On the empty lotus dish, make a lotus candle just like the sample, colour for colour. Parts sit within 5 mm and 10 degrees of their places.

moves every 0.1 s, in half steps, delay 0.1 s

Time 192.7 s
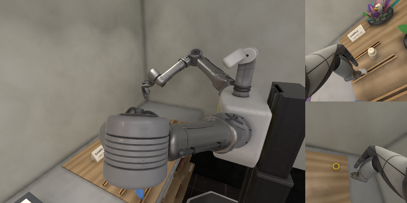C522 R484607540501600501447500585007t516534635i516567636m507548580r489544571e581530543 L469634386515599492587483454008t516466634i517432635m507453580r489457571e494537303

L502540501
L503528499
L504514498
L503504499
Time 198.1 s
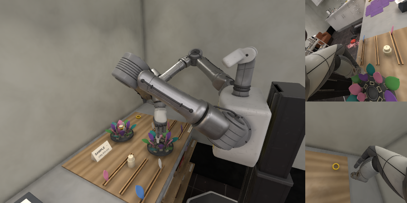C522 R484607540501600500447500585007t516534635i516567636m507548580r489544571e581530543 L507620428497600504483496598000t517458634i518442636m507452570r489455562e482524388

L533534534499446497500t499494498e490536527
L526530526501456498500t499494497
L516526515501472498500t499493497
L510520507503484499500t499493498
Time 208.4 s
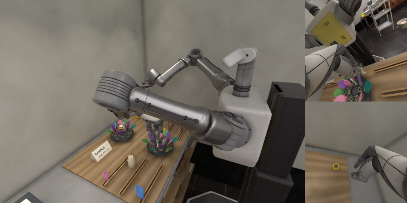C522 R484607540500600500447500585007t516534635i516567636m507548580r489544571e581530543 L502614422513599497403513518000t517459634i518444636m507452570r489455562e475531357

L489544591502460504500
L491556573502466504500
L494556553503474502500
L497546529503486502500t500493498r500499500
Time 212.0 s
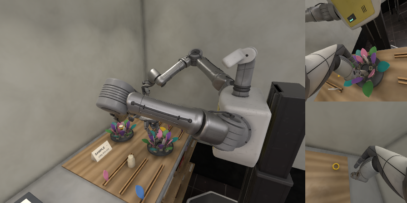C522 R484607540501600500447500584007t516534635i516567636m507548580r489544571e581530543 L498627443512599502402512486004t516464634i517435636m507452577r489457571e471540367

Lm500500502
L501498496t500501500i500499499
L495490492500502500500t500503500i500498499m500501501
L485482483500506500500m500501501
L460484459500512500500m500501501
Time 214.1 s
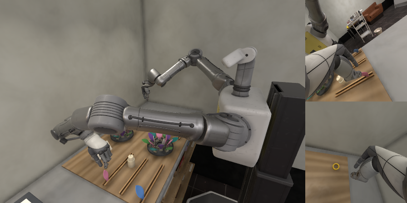C522 R484607540501600500447500585007t516534635i516567636m507548580r489544571e581530543 L440629385514599493412516546007t516467634i517433635m507453580r489457571e469548352

hold
L503502499
L503518499
L502538501501500498500
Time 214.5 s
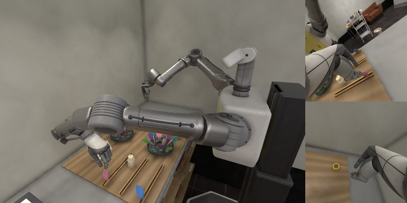C522 R484607540501600500447500584007t516534635i516567636m507548580r489544571e581530543 L440631385514599492412516546007t516467634i517433635m507453580r489457571e468549352

L502546501
L503540499500500500500
L504528498
L503514499
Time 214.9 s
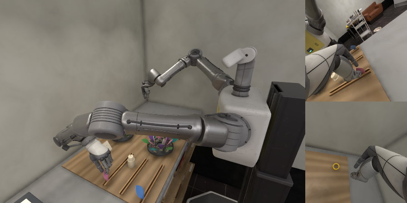C522 R484607540501600500447500584007t516534635i516567636m507548580r489544571e581530543 L440640385515599492413517546007t516467634i517433635m507453580r489457571e467555354

L503506499
hold
hold
hold
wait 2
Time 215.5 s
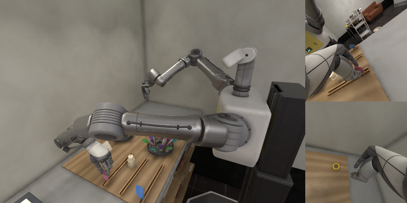C522 R484607540501600500447500585007t516534635i516567636m507548580r489544571e581530543 L440641385515599493413516546007t516467634i517433635m507453580r489457571e467555354

L503496502
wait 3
Lt501497500i500501500
Lt501495500i500503500
hold
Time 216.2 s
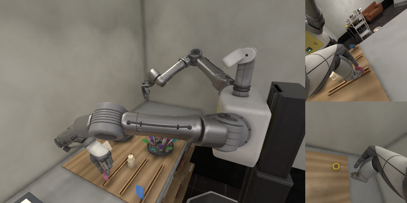C522 R484607540501600500447500584007t516534635i516567636m507548580r489544571e581530543 L440640385515599493413516546006t516465634i517434635m507453580r489457571e467555354

Lt501496500i500503500
Lt500496500i500503500
hold
Lt500496500i500503500
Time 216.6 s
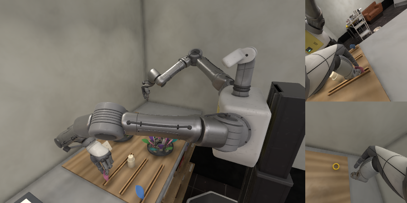C522 R484607540501600500447500584007t516534635i516567636m507548580r489544571e581530543 L440640385515599493413516546000t517460634i517438635m507453580r489457571e467555354

Lt500496500i500503500
Li500503500
Lt500499499i500501499
Lt500495498i501505498m500500498r500499498
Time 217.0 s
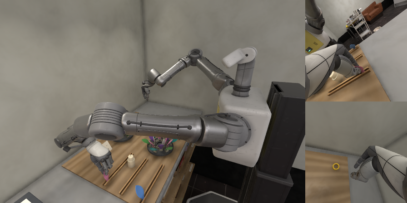C522 R484607540501600500447500584007t516534635i516567636m507548580r489544571e581530543 L440640385515599493413516546000t517457635i517439636m507453580r489457571e467555354

Lt500494498i501506498m500500496r500500497
Lt500494498r500500497
Lt500494498m500500497r500500497
L503492499t500494498m500500497r500500497
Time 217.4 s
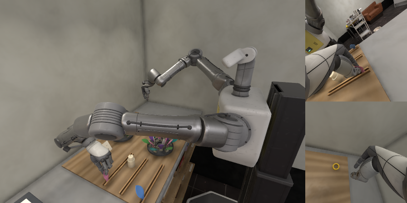C522 R484607540501600500447500584007t516534635i516567636m507548580r489544571e581530543 L440640385515599493413516546000t517457634i518440635m507453576r489457568e467555354

L503482499t500494498m500500497r500500497
L504460501t500494498m500500497r500500497
L509436504500496500500t500494498m500500497r500499498
L520416510500488500500
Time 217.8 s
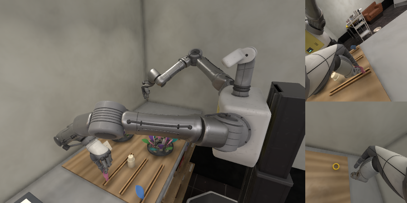C522 R484607540501600500447500584007t516534635i516567636m507548580r489544571e581530543 L441635385515599493412516546000t517457634i518440635m507453573r489456564e468551352

L533406522500476500500t500494498m500499497r500499499e515450484
L551416536500464500500
L565440547500454500500t500494498r500499499
L575464554500448500500
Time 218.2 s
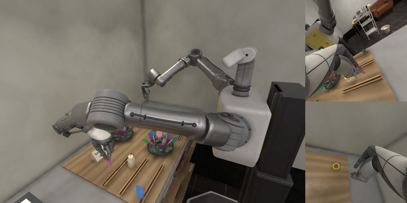C522 R484607540501600500447500585007t516534635i516567636m507548580r489544571e581530543 L448618391514599495405515528000t517457634i518440635m507452570r489455563e472541346

L576480555502444501500e511496454
L578486556502442501500e511500450
L580490557503442499500
L581492558503442499500
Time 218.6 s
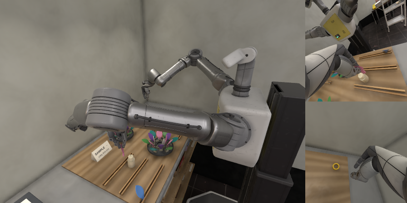C522 R484607540501600500446500584007t516534635i516567636m507548580r489544571e581530543 L464614403513599500401513490000t517456634i518440635m507452569r489454562e475538336

L580498557502444501500
L579500559502444501500
L579500559503442499500e515486477
L580504557503442499500
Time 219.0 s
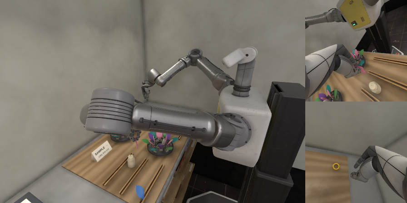C522 R484607540501600500447500584007t516534635i516567636m507548580r489544571e581530543 L479614415511599504413511452000t517456634i518440635m507452569r489454562e479535330

L580506557502442501500
L580514557502444501500
L577522558502444501500
L568538549502452501500
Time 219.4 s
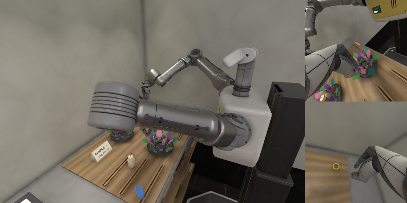C522 R484607540501600500447500584007t516534635i516567636m507548580r489544571e581530543 L495616428507599507438510422000t517456634i518440635m507452569r489454562e480531330

L552554537502464501500
L533556522502478501500
L516544508502488501500
L506526502
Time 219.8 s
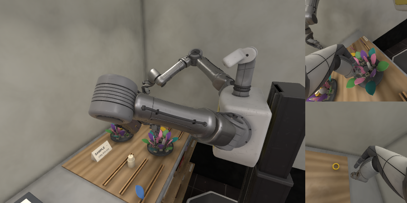C522 R484607540501600500447500585007t516534635i516567636m507548580r489544571e581530543 L504626435505600508457510410000t517456634i518440635m507452569r489454562e477532338

L503512499
L503502499
hold
hold
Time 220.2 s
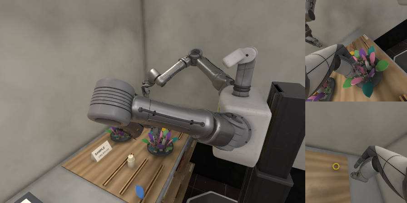C522 R484607540501600500447500584007t516534635i516567636m507548580r489544571e581530543 L504629435505599509458510410000t517456634i518440635m507452569r489454562e477533338

L498502499506508499500
L497504498508514498500
L498508496506512499500
L501508498
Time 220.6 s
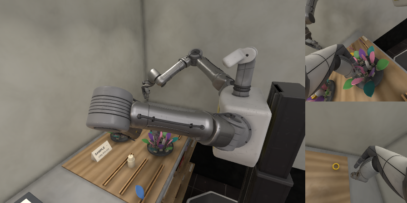C522 R484607540501600500447500584007t516534635i516567636m507548580r489544571e581530543 L504630435506599512452514413000t517456634i518440635m507452569r489454562e475538336

L503510499
L503512499
L503514499
L501514498
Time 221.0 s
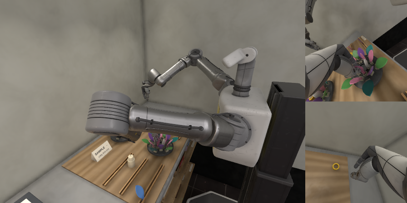C522 R484607540501600500447500584007t516534635i516567636m507548580r489544571e581530543 L504632435506599512452514413000t517456634i518440635m507452569r489454562e474540336

L501510498
L503508499
L503504499
hold
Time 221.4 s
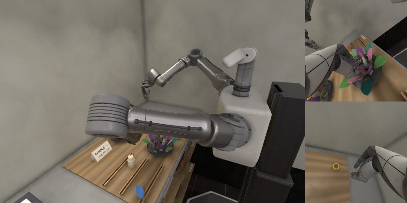C522 R484607540501600500447500584007t516534635i516567636m507548580r489544571e581530543 L504634435506599512452514413000t517456634i517440635m507452569r489454562e474542337

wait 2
Lt500497499i500503499
L503500499t500501500i500501500
Li500499500
hold
